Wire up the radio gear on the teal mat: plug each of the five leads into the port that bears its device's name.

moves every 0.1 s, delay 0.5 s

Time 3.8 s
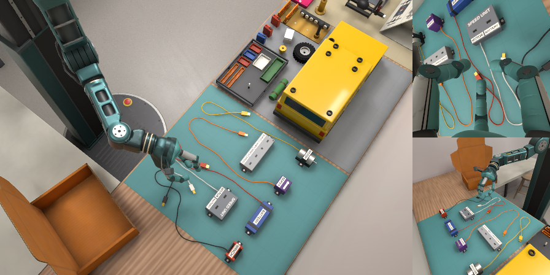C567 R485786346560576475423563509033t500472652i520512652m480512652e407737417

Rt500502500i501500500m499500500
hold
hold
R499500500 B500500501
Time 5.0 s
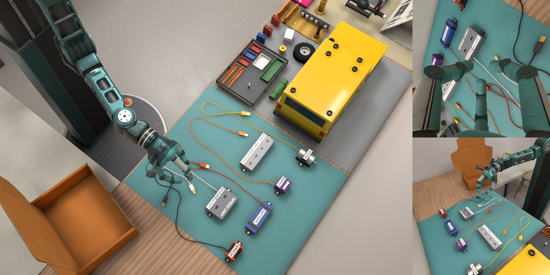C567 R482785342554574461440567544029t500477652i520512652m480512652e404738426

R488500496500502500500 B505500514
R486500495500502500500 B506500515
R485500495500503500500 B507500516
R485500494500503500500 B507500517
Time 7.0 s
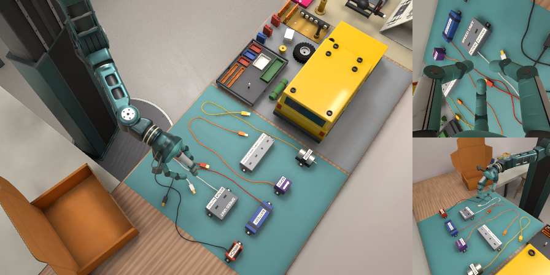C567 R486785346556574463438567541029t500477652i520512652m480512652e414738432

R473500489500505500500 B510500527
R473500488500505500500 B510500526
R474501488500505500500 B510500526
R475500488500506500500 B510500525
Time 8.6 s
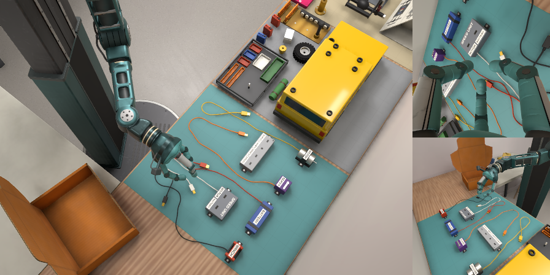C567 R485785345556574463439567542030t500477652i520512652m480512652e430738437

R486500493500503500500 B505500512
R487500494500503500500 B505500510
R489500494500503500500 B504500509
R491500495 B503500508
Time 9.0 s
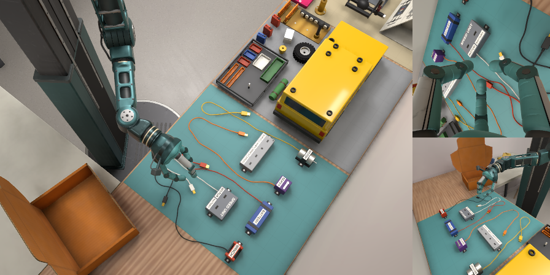C567 R484785344555574462439567542030t500477652i520512652m480512652e433738437

R492500496500502500500 B502500506
R493500496 B501500504
R494500497500502500500 B501500503
R496500498
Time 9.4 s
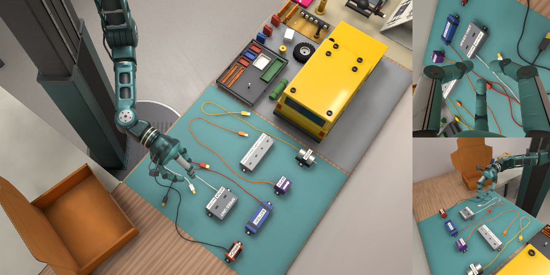C567 R483785343555574462439567543030t500477652i520512652m480512652e436738437

R497500498
hold
R498499498
R499500499
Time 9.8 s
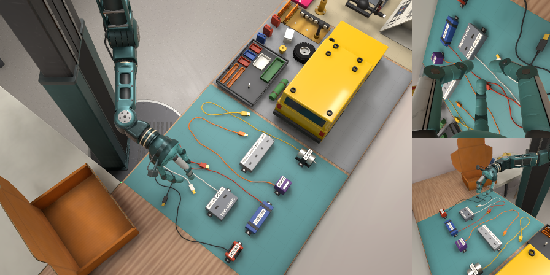C567 R483785343555574461440567543030t500477652i520512652m480512652e436738437

hold
hold
R499494501497503498500
R499490501493506497500
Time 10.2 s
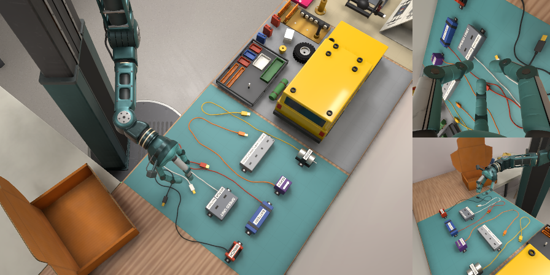C567 R482785342555574461440567544030t500477652i520512652m480512652e437738436

R498499503493513495500
R497512503494519494500
R497528503499521497500
R500540501504518502500
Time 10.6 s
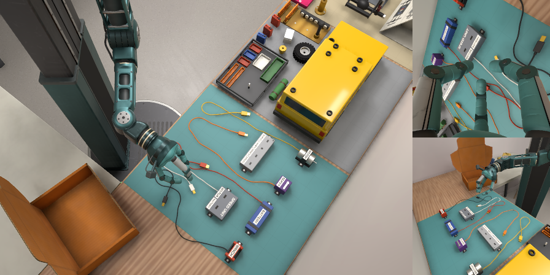C567 R482785342555573459441568544030t500477652i520512652m480512652e436738437

R504543499507512505500
R507534498507506505500
R506520498505502503500
R503508499
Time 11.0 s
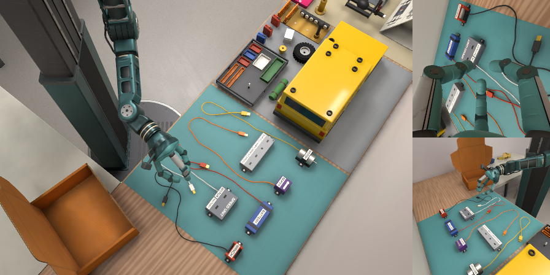C567 R480788342548566443456575550030t500477652i520512652m480512652e435738444

hold
hold
hold
hold
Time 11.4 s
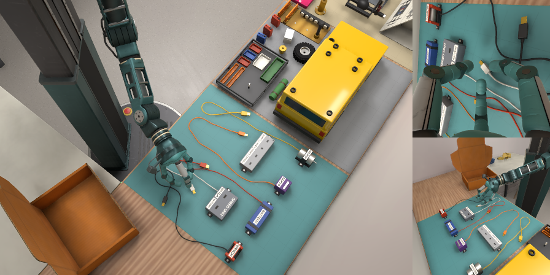C567 R482802342537574444458567561030t500477652i520512652m480512652e435738439

R504502498
R508504496500499500500
R510508496
R508511497500499500500
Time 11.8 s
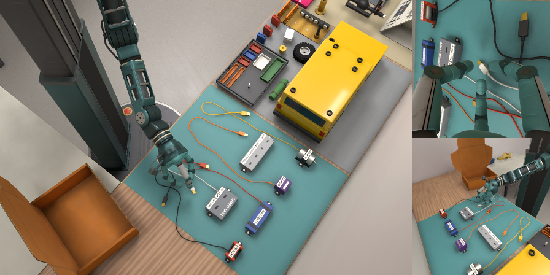C567 R482803342537574444458567561030t500477652i520512652m480512652e435738439

R505512498500499500500
R502510499
R500506500
hold
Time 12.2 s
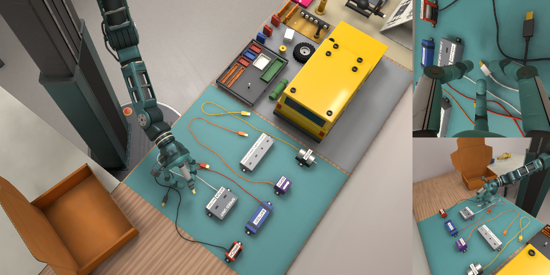C567 R485804341538574445458567561030t500477652i520512652m480512652e436738436

Ri500500501m500500501
hold
Rt500503500i499499501m501499501
R500501500t500505500i496498500m504498500
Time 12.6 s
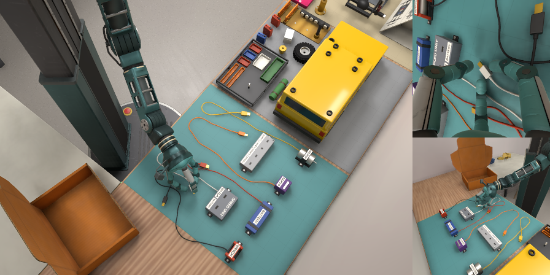C567 R486808340538574445457567560029t500477652i520512652m480512652e437738432

Rt500505500i495497500
R500502500t500505500i495497500m505497500
R500503500t500505500i496497500m504498500
Rt500505500i495497500m504498500
Rt500505500i498499500m502499500
Rt500505500i500500499m499500500
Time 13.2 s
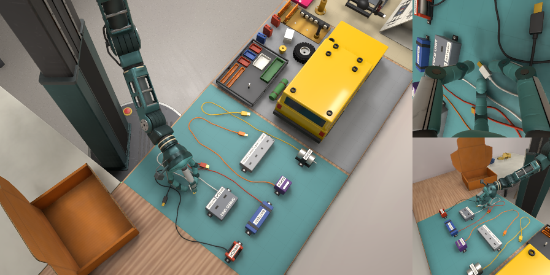C567 R486808340538574445457567561023t500481653i518510653m482510652e437738433

Rt500505500i501500499
Rt500505500
Rt500505500
Rt500502498i496498498m504498498
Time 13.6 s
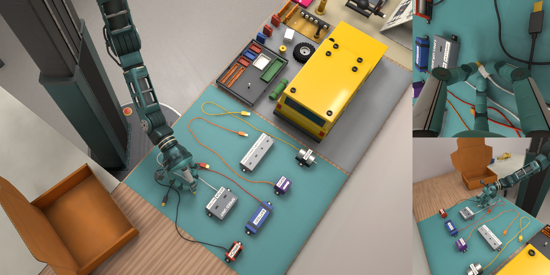C567 R486809340538574445457567561013t500487653i513508653m486508653e437738432

Rt500504496i492495496m508495496
Rt500504496i490494495m509495495
Rt500503498
R500497500m508495496
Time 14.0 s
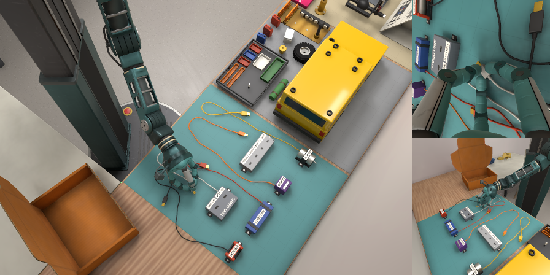C567 R486809340538574445457567561009t500493653i514508652m486508652e437738432

R500493500
R500488500
R500486500
R500485499
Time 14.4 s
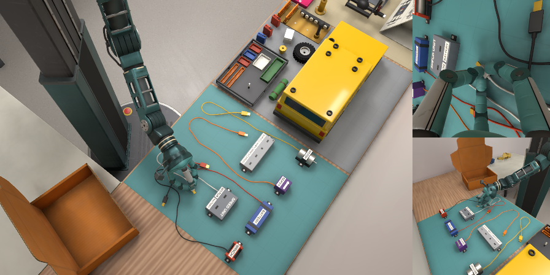C567 R486809340538574445457567561004t500497649i512507651m487507651e437738432

R500487500
R500492500
hold
hold
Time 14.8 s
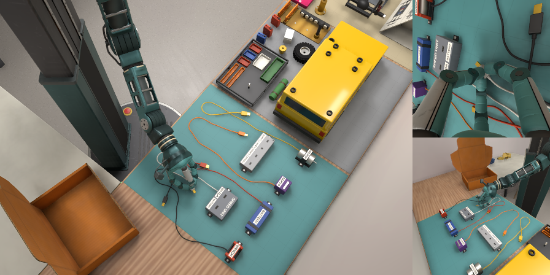C567 R486806340538574445457567561004t500498649i512507651m487507651e436738435

hold
hold
hold
hold
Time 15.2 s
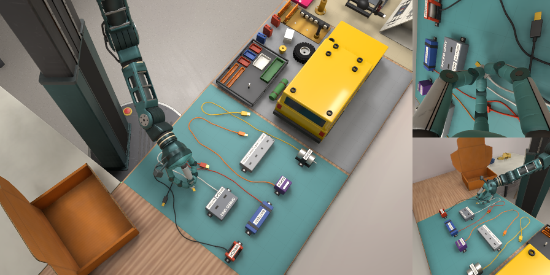C567 R486802340538574445457567561004t500498649i512507651m487507651e435738437

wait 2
R502493501497498501500
R505487503492495504500
R509484505486488511500
R512486507482483517500
R514488508480479521500
R516491509479477522500
R517492510479476522500
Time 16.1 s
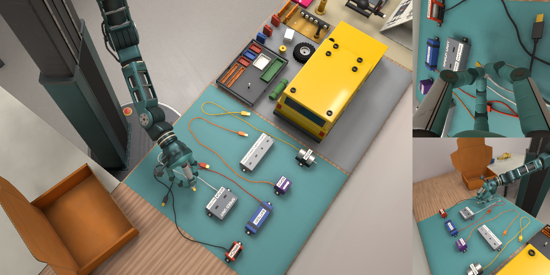C567 R487799341538572443454569556004t500498649i512507651m487507651e435738438

R518494510479476523500
R518495510479476523500
R518495509480476522500
R518496509480476522500
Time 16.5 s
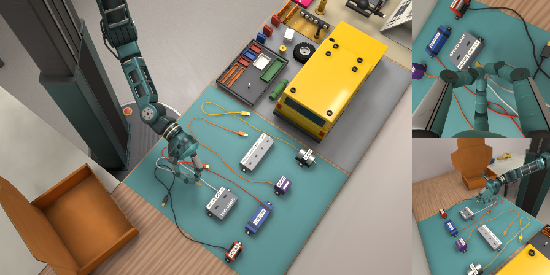C567 R492794344536565434425563521004t500498649i512507651m487507651e434738440

R518497509480476522500
R518498509480475522500
R518499509481475522500
R518499509481475522500
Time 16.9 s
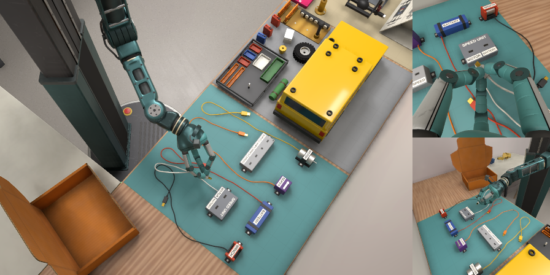C567 R500791348540557428409535477004t500498649i512507651m487507651e434738439

R518499509481475523500
R518500508481475523500
R518501508481475523500
R518501508482475523500
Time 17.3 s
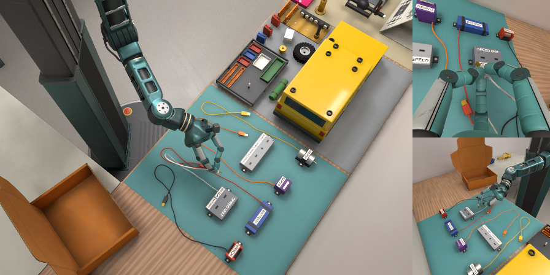C567 R507790351548550428418496442004t500498649i512507651m487507651e434738437

R519501507482475523500
R518502507482475524500
R518503507482476524500
R519504507483476525500
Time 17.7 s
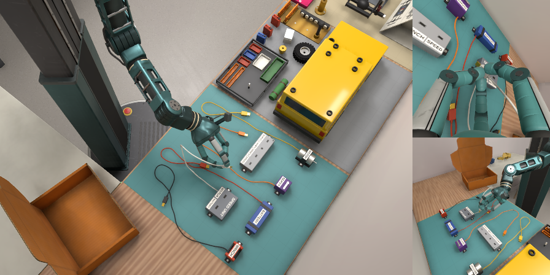C567 R515790355557547433451455426004t500498649i512507651m487507651e437738433

R519506507484477526500
R518507505484478526500
R516509504486480525500
R513510502491485521500
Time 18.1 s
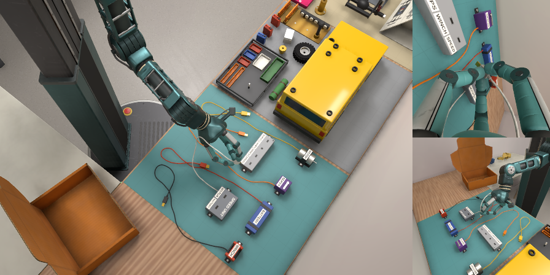C567 R522791358563551442496427432004t500498649i512507651m487507651e441738428

R510510500496491515500
R506507499499496508500
R502503500
hold
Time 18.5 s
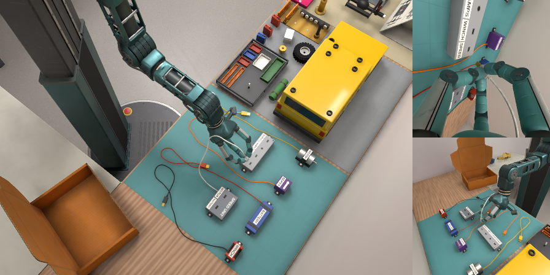C567 R530794361560561449542421455004t500498649i512507651m487507651e450737422

hold
hold
hold
hold
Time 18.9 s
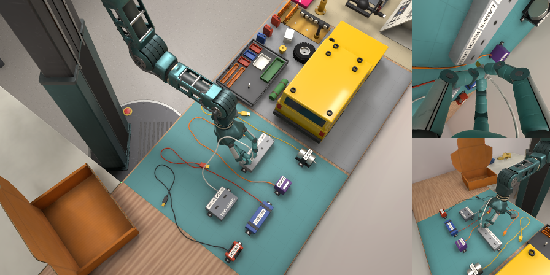C567 R533797361555568451557427463004t500498649i512507651m487507651e457735419

hold
hold
hold
hold
hold
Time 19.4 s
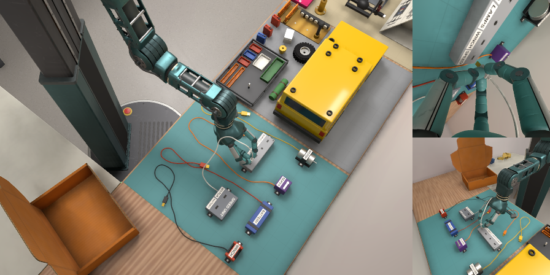C567 R532797361555568451556427462004t500498649i512507651m487507651e456735419

R500503501500500501500
R500506501
R500507501
R500506500
R500505500
R500504500
R500504500
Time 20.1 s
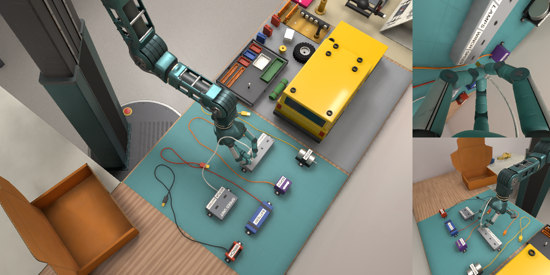C567 R532798361555568451557427462004t500498649i512507651m487507651e457735419

R500503500
hold
R499502501
hold
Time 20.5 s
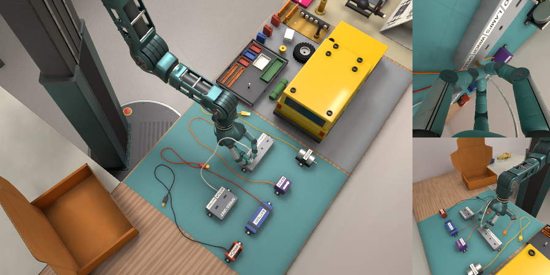C567 R532800361555568451557427462004t500498649i512507651m487507651e457735419

R500502500
hold
hold
hold
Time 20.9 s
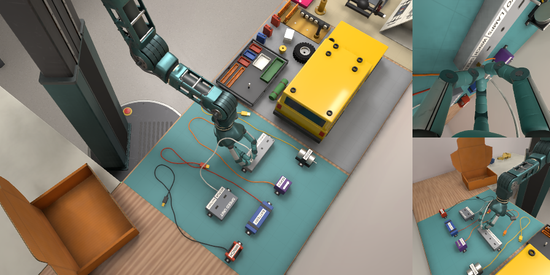C567 R532801361555568451557427462004t500498649i512507651m487507651e457735419

R500504500t500505497i486492492m514492492
R500506500t500511493i479488486m521488486
R500507500i478487485m522487485
R500509500
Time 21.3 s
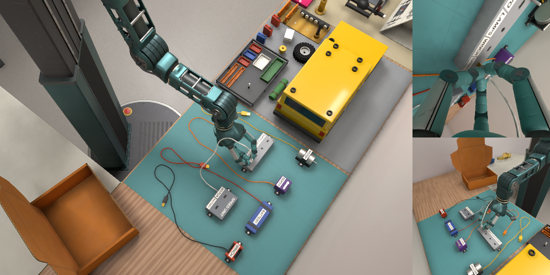C567 R532801361555568451557427462004t500498649i512507651m487507651e457735419

R500510499
R501510499m521488486
R501511499m521488487
R501513499
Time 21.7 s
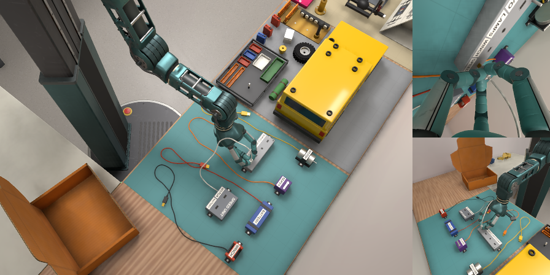C567 R532802361555567451556426463002t500501647i512507651m488507650e457735419

R501515499
R501516498
hold
hold
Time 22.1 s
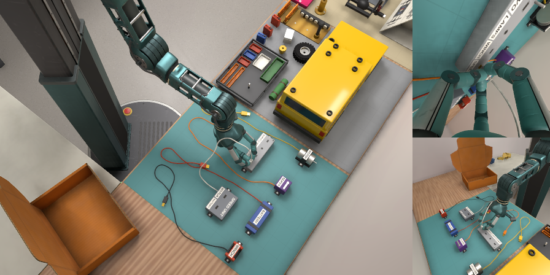C567 R532803361556567451556426463003t500502646i512507651m488507650e458734419

R500508500
R499504500
R499502501
R499500501i479488486
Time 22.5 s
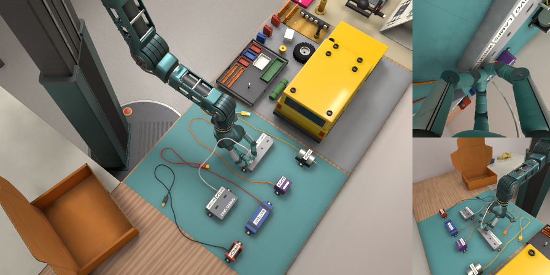C567 R532804361556566450556425463003t500502646i511507650m488507650e458734418

R499499501
R499499501
hold
Rm521488486
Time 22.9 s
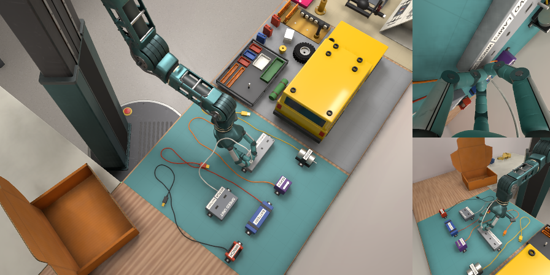C567 R532804361556567451556426463003t500502646i511507651m488507651e458735419

hold
hold
R499501501t500503498i489493494m511493494
R499502501t500499500i499500500m501500500
R499500501i501500500m499500500
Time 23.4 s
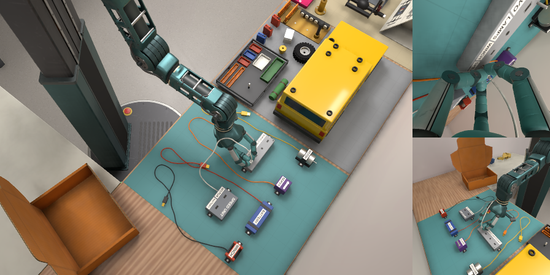C567 R532803361555568451557427462003t500503646i512507651m488507651e458735419

R499498501t500498500i501501500m499501500
R498495502t500498500i501501499m499501499
R496493504t500497500i502501499m499501499
R490492512t500484503i508504500m493504500
R485490522t500481505i507504501m493504501
R481483533t500483504i504503501m495503501
R480475539501501499500t500491503m499501501
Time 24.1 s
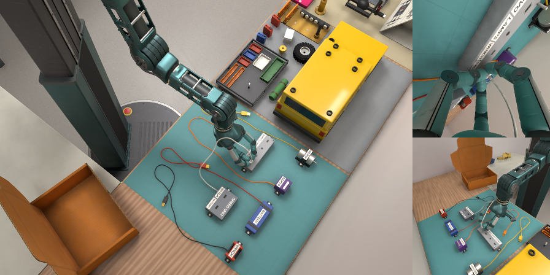C567 R532803362555568451557427462005t500501646i514508652m486508652e457735419

R483469536504504493500t500495502i500500501
R487469528508509487500
R487475514514516482500
R485483501519522480500
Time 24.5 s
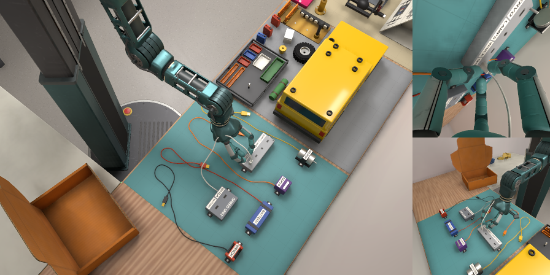C567 R527799368555568451557427462024t500484650i520511651m480512652e449737425

R483490493522525479500
R483494490522526480500
R482496489522527481500
R482498488523527482500
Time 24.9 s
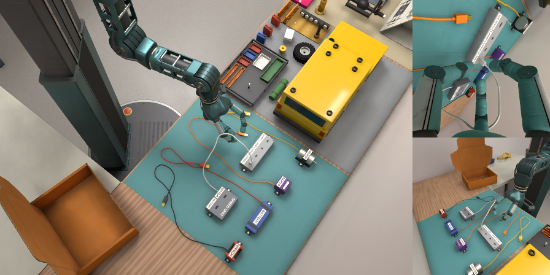C567 R521787381558565452545425452030t500477653i520512652m479512652e436738433

R482501487523527483500
R483503486523526483500
R483504486524526483500
R483505486524526483500
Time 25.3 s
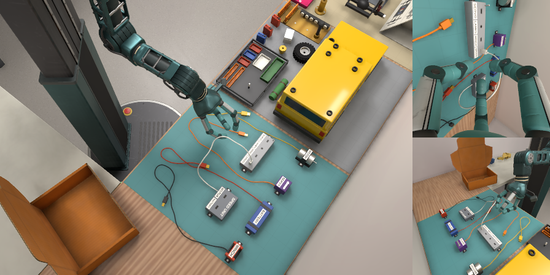C567 R514783379559564450502437422030t500477653i520512653m480512652e431738439

R484507486524526483500
R484509486524525483500
R485510485524525483500
R485511485525524482500
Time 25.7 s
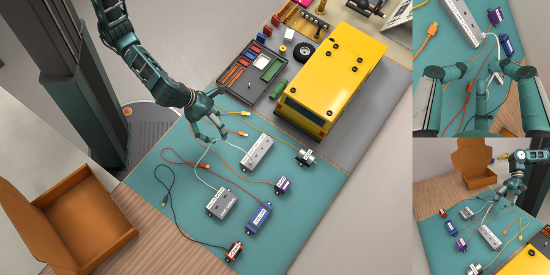C567 R506784373556566450459470414030t500477653i520512653m480512652e431738442

R485513486525524482500
R486514487525523482500
R487516487526522482500
R488517487526522481500
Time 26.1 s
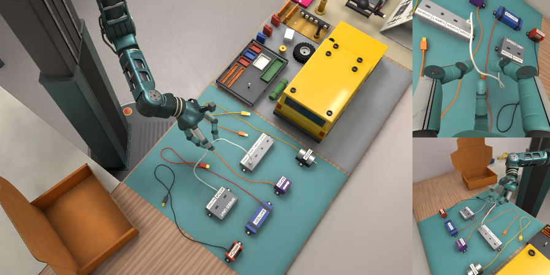C567 R500787368555570454428512432030t500477653i520512653m480512652e433738443

R490518489526521481500
R492518491525518483500
R496517494521513487500
R500515497515507492500
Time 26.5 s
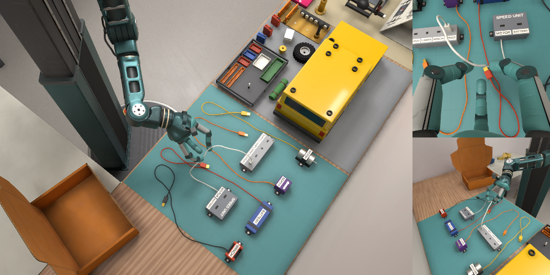C567 R494792362559571461419551470030t500477653i520512653m480512652e436738440

R501509499507503497500
R500504500502501499500
hold
hold
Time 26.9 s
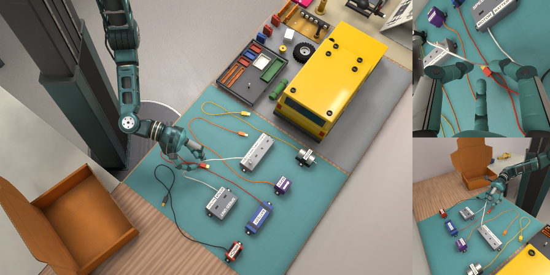C567 R490799358567567470433573514030t500477653i520512653m480512652e437738433

R500499505500498501500
R500499509500496501500
R500501512500495500500
R500504512500495500500
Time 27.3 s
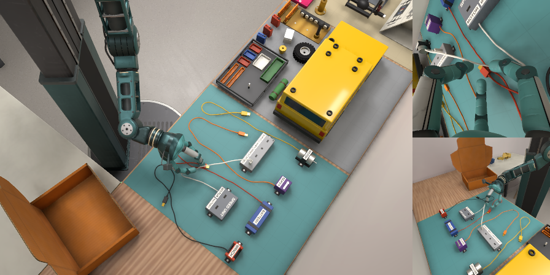C567 R491802358570567473438575524030t500477653i520512653m480512652e437738431

R501508509500496500500
R502509504
R502506501500499500500
hold
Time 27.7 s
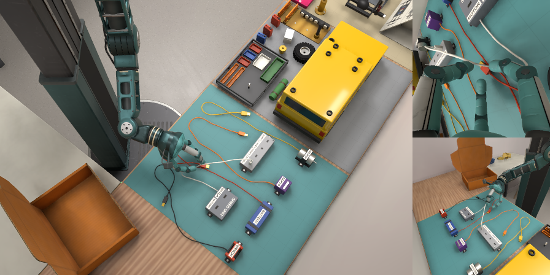C567 R491802360570567475436574521030t500477653i520512653m480512652e437738432

hold
hold
R494497505
R487493510
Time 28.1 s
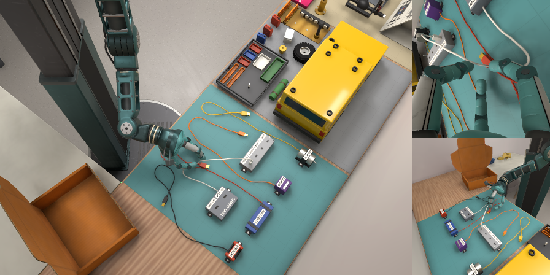C567 R491805363571567479436574519030t500477653i520512653m480512652e437738430

R484486510
R486480508
R491477503
R495479500
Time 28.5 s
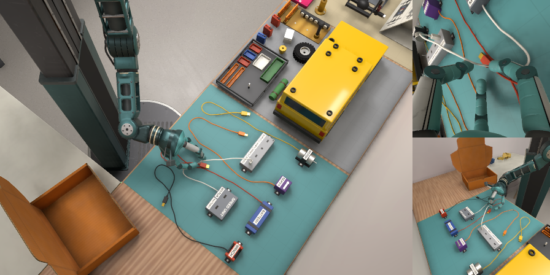C567 R491805364571567479435574518030t500477653i520512653m480512652e437738431

R498487499
hold
R500499500
hold
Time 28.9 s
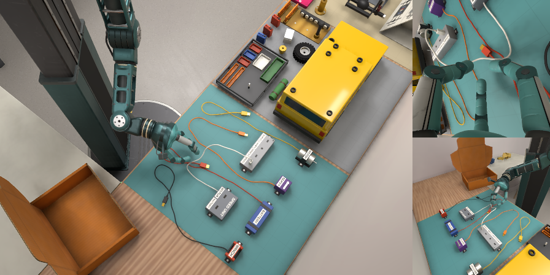C567 R485798367571567479435574518030t500477653i520512653m480512652e437738439

R502500499
R509500494501500499500
R517500488501499499500
R523501485
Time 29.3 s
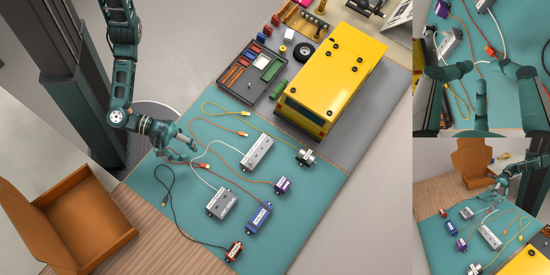C567 R484794367571567479435574518030t500477653i520512653m480512652e437738440

R526503485
R528507489
R528511493
R524517498
R518522500
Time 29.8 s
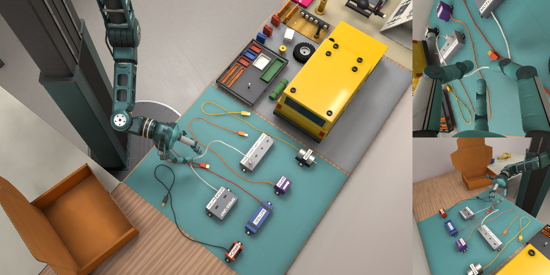C567 R490795363572567480436574519030t500477653i520512653m480512652e437738436

R511524502
R505522502
R501515501
R499507498500499500500
